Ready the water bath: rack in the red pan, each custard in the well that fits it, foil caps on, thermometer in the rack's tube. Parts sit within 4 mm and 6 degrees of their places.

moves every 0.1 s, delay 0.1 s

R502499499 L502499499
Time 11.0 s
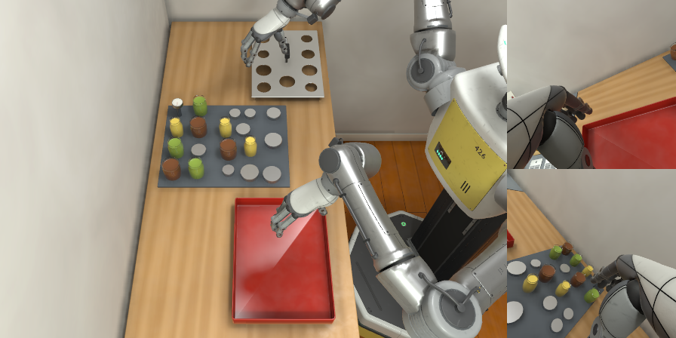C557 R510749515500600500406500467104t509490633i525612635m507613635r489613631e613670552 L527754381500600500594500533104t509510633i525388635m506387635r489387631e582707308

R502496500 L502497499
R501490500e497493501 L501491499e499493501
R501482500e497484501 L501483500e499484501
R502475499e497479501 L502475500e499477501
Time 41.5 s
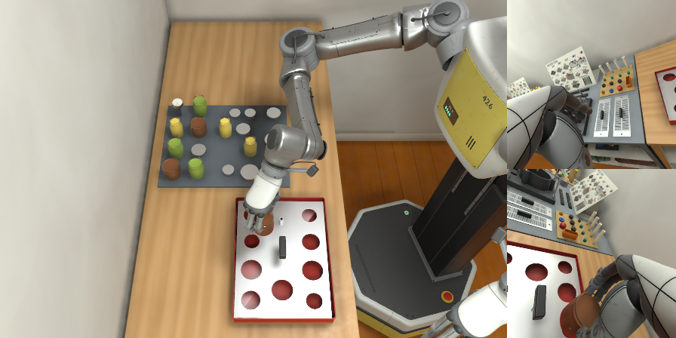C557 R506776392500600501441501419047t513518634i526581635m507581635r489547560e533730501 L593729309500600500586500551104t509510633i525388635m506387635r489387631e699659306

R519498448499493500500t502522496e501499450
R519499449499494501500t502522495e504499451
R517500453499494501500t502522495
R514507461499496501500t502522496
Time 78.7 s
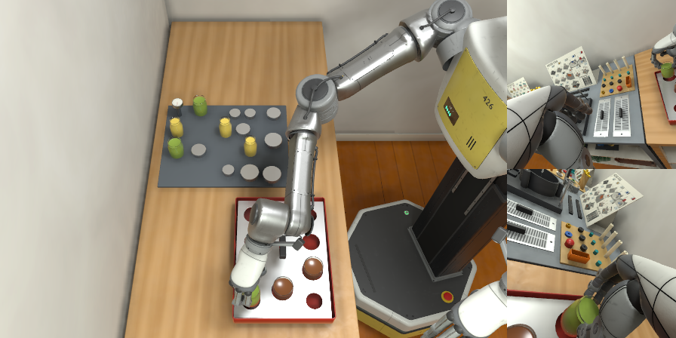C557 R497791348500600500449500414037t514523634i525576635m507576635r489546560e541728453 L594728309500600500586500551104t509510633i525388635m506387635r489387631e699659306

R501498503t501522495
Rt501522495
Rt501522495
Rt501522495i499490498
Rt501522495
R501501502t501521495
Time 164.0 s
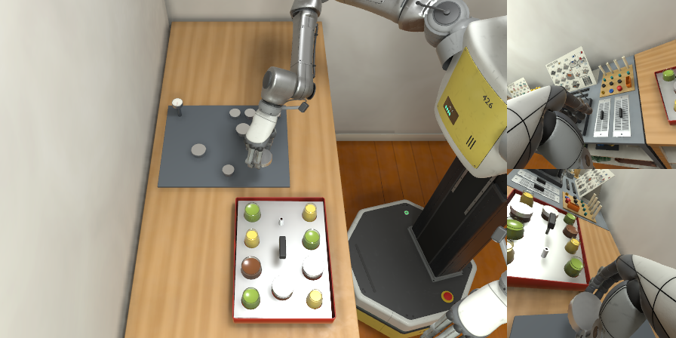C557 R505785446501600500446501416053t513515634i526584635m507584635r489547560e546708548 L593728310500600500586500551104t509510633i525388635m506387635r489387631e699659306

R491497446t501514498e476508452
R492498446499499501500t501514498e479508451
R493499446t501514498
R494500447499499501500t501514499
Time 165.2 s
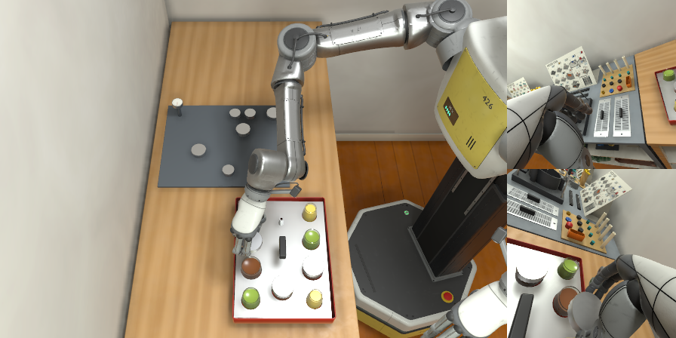C557 R497786381501600501450501413053t513516634i526584635m507584635r489547560e530716485 L594728309500600500586500551104t509510633i525388635m506387635r489387631e699659306

R500513485t501514498
R500513496t501514498
R500509502t501514498
Rt501514499
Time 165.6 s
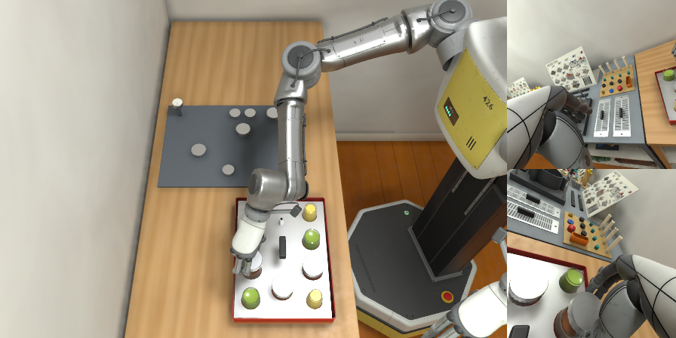C557 R497792370500600501451501413053t513516634i526584635m507584635r489547560e532721476 L594728309500600500586500551104t509510633i525388635m506387635r489387631e699659306

Rt501514499
Rt501514498
Rt501514498
Rt501514498
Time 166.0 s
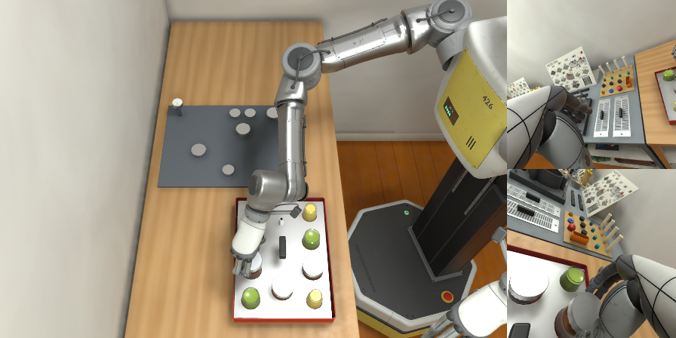C557 R497793370500600500451500413053t513515634i526584635m507584635r489547560e532722476 L594728310500600500586500551104t509510633i525388635m506387635r489387631e699659306

Rt501514498
R501499503t501514498
Rt501514498
Rt501514498
Rt501514498
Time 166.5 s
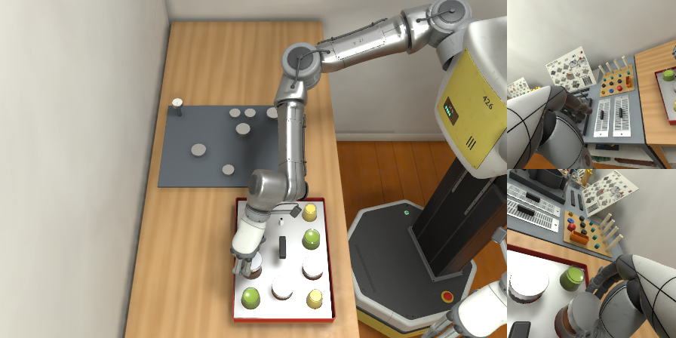C557 R497793371500600500451500413053t513516634i526584635m507584635r489547560e532722476 L594728310500600500586500551104t509510633i525388635m506387635r489387631e699659306

Rt501514498
R501502501t501514498
R501507500t501514499
R501511500t501514499
R501512501t501514498
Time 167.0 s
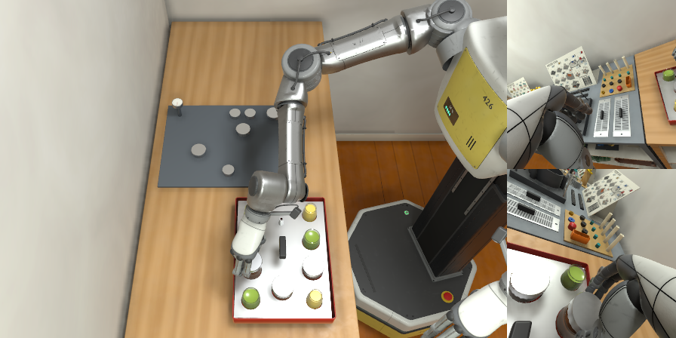C557 R497795370500600500451500413053t513515634i526584635m507584635r489547560e533723476 L594728310500600500586500551104t509510633i525388635m506387635r489387631e699659306

R500510502t501514498
R501507501t501514498
R501506501t501514498
R501506501t501514498
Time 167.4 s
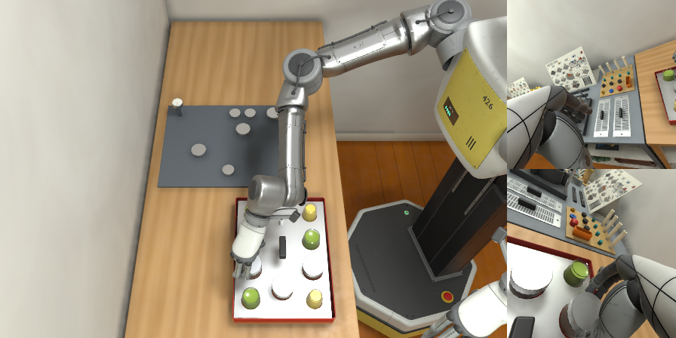C557 R497799370500600500451500413053t513516634i526584635m507584635r489547560e534726475 L594728310500600500586500551104t509510633i525388635m506387635r489387631e699659306

R501506501t501514498e502503496
R501506501t501514498e502503496
R501505502t501514498e501502496
Rt501514498
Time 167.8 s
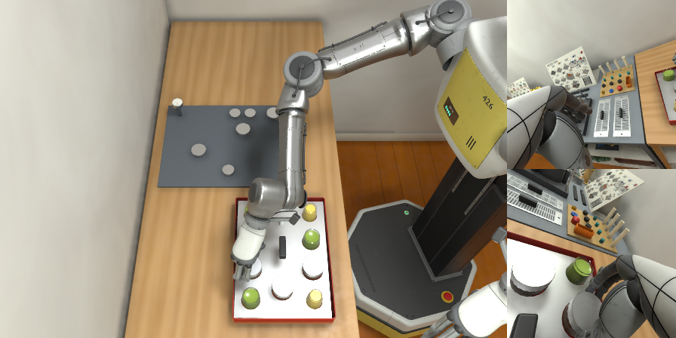C557 R497802370500600500451500413053t513516634i526584635m507584635r489547560e534727474 L594728310500600500586500551104t509510633i525388635m506387635r489387631e699659306

Rt501514498
Rt501514499
Rt501514499
Rt500507500i500496500m500497500
R501499501t500500499i500501500m500500501
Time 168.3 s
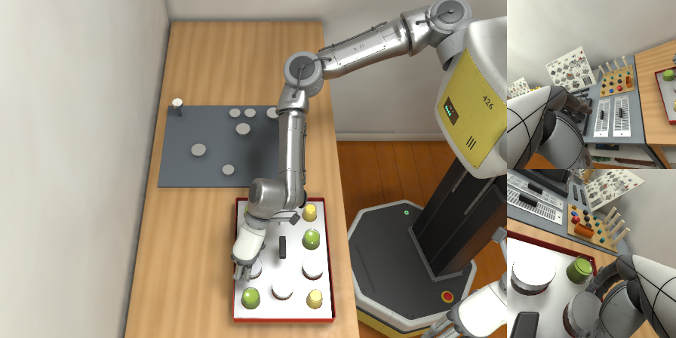C557 R497803370500600500451500413053t513515634i526584635m507584635r489547560e534727474 L594728310500600500586500551104t509510633i525388635m506387635r489387631e699659306

Rm500501500
Rt500499500i500501500
Ri500501500m500501499
R501498501t500499500i500501500m500501500
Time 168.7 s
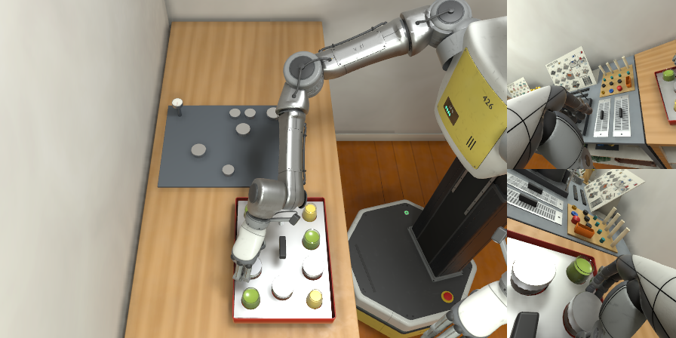C557 R497803370500600500451500413056t513514633i526585635m507586636r489547560e534727474 L594728310500600500586500551104t509510633i525388635m506387635r489387631e699659306

Rt499496500i500505500m500505500
Rt499495500i500507500m500507500r500498505
R501494502t499497500r500497507
R500486502r500497507
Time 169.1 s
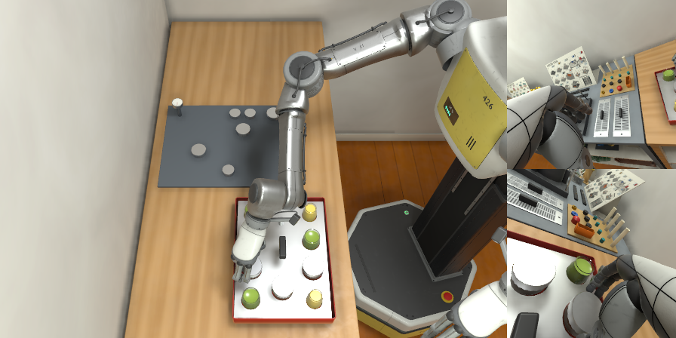C557 R497802370500600500451500413064t512510634i526590636m507590636r489546562e534727474 L594728310500600500586500551104t509510633i525388635m506387635r489387631e699659306

R497481511500501500500r500499506
R492482524500502500500
R486485539500503500500
R482489549500503500500r500500501e493488537
